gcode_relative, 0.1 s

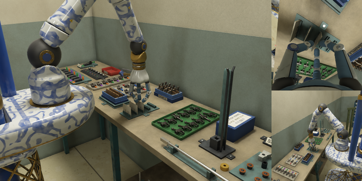R 456 -7 64, -1 0 -100, 100 0 -1, 19, tips 0 -18 146, 15 9 147, -15 9 147. Base. Camera -178 -898 539, 53 77 -37, 81 -58 -4

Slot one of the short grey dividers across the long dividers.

G91 G1 X-0.1 Y0.4 Z-3.0 A0.0 B0.0 C0.0 S19.3
